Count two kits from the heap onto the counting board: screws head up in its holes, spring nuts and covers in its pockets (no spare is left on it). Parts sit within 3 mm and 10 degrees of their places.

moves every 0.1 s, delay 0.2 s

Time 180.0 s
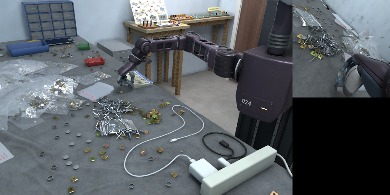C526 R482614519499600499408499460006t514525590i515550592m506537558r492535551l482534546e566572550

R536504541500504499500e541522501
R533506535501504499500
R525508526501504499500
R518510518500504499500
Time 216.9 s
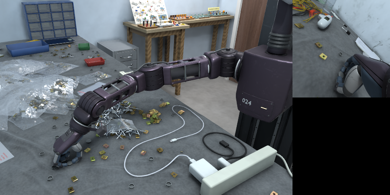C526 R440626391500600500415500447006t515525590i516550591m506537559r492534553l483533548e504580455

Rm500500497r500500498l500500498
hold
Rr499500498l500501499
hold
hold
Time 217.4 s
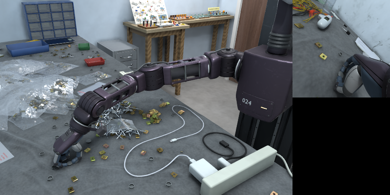C526 R440626391500600500415499447005t515525590i516550591m506537555r491534549l482534545e504580455

R501496501t499503499i500497499m500501499r500501499l500501499
R501490501501500499500t500502499m500501500
R502481504t500502499m500500501r500501500
R503475508l500500501
R505473523500501500500r500500501
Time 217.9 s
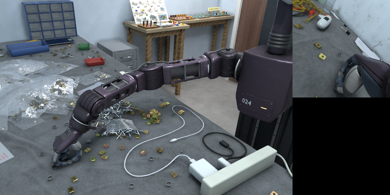C526 R440623392501600501415501447006t515525590i515550591m506537555r492535549l482535544e503579455

R508476537500502500500t500501500i501498499m500500501r500500501
R511483550500502500500r500500501l501499501
R513491556500502500500i500498499m500500502r500500501
R514498559500502500500
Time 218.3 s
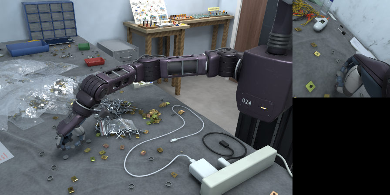C526 R443614406500600500414500449006t515525591i516550592m506537556r492535550l482534546e501575471

R514500560500503500500r500500501l500500501e508499562
R515500560e512496560
R515499560500502499500
R516500559500502499500
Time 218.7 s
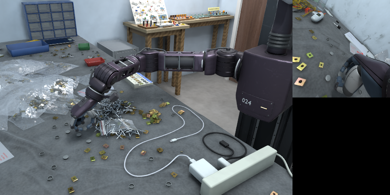C526 R448614426499600500413500451006t515525591i515550591m506537558r492535551l482534546e504575495

R515500559500503499500
R516500559
R516499558500502499500
R517499559500502500500
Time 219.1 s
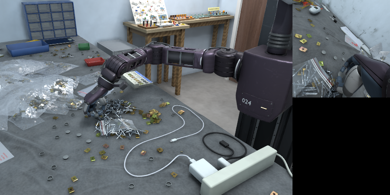C526 R454614448500600500411500454006t515525591i515550591m506537558r492535551l482534547e513574515

R518499559500502500500
R518499558500502500500
R518500558501503499500
R518500557
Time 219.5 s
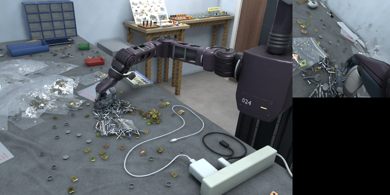C526 R462614473500600500410500457006t515525591i515550591m506537558r492535551l482534547e527572531

R519500556500502499500e542494529
R519500556500502500500e543498526
R520500557500503500500
R520500557
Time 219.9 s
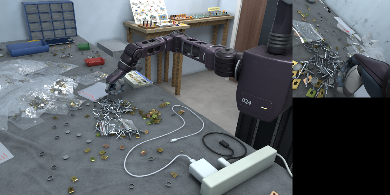C526 R468614492500600500409500459006t515525591i515550591m506537558r492535551l482534547e543569542

R520499557500502499500
R520499556500502500500
R521500556501503500500
R522500555e535506508
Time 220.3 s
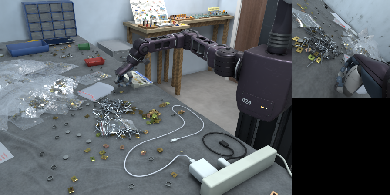C526 R477614517500600499407500462006t515525591i515550591m506537558r492535551l482534547e559568548

R522500555500502499500
R522500554500502499500
R522500554500502500500
R521502549501503500500
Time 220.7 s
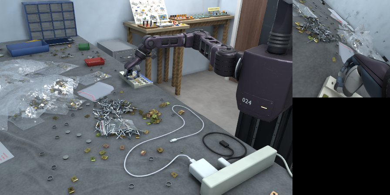C526 R485614535501600499407500464006t515525591i515550591m506537558r492535551l482534547e572570551

R518505541
R513509530501502500500
R509511520500502500500
R505512511500503500500
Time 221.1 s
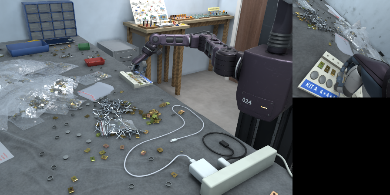C526 R493616553500600500405500467006t515525591i515550591m506537558r492535551l482534547e579573551

R502510505
R501507501
R500503499
hold
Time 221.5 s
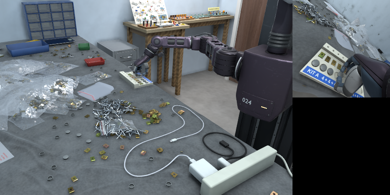C526 R494620555500600499405500470006t515525591i515550591m506537558r492535551l482534547e580575551

hold
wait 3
R499499498
hold
R499499498
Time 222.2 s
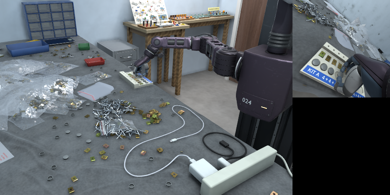C526 R494620555500600500405500470006t515525591i515550591m506537558r492535551l482534547e580575551

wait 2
R500502498
R500505498501501500500
R500506498
R500505498
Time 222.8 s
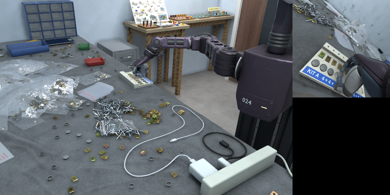C526 R493620555500600500405500470006t515525591i515550591m506537558r492535551l482534547e580575551

R500503498
hold
hold
hold
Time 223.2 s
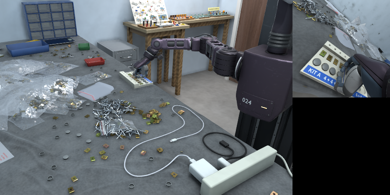C526 R493622555500600500404500470006t515525591i515550591m506537558r492535551l482534547e580575551

Ri500499500
Rt499500500i500499500
Rt500498500i500502500
Rt500495501i500504500
Rt500495500i499505500
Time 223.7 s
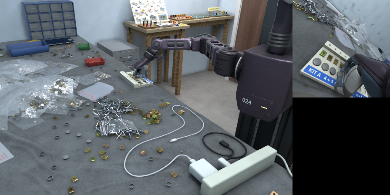C526 R493622555500600500404500470008t514524591i515552592m506537558r492535551l482534547e580575551

Rt500498500i499505500m500500501r500500501l500500501
Rm500500503r500500502
Rm500500503r500499502l500500501
R500499499t500501500m500500503r500499502l500500501
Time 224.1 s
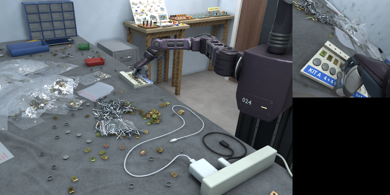C526 R493622555500600500404500470014t514520591i514557592m506537560r492535553l482534547e580575551

R500498499r500500502l500500501
R499495498
R499490497500499500500r500500501
R497484492l501500501
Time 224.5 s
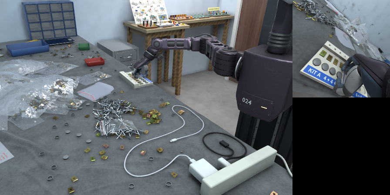C526 R493622555500600500404500471013t514521591i514557592m506537562r492534555l482534548e580575551

R494479483500499500500
R488479470500499500500
R482485456500498500500l500499501
R478493447e476491498
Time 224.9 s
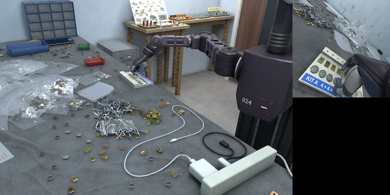C526 R491615549500600500405500469013t514521591i514557592m506537562r492534555l482534549e578571551

R476498441500498500500e471494497
R476499440e469496496
R477499441500498501500
R477500441
